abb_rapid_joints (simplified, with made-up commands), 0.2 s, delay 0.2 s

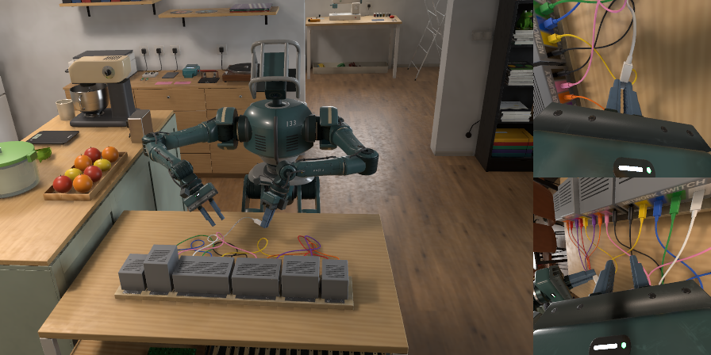R joints 91 56 -90 95 108 -53 25, 553 -179 152, 32 58 -75, 25 -81 -52, 28. L joints 86 24 -86 98 79 -68 -41, 491 -19 101, 23 -37 -90, -85 37 -37, 7. Torso joints 303. Base. Camera 1988 154 1020, -89 -10 -44, -9 100 -4
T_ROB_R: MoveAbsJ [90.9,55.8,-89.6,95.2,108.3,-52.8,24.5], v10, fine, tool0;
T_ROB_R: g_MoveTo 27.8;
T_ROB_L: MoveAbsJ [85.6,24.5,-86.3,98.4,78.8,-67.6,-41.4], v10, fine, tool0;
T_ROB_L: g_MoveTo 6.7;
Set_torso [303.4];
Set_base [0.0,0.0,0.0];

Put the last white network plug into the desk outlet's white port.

T_ROB_R: MoveAbsJ [84.9,56.0,-84.5,95.2,123.7,-51.7,12.9], v150, fine, tool0;
T_ROB_L: MoveAbsJ [83.4,23.0,-84.8,90.3,77.8,-50.4,-76.8], v200, fine, tool0;
T_ROB_L: g_MoveTo 0.0;
Set_base [0.2,-0.1,0.0];
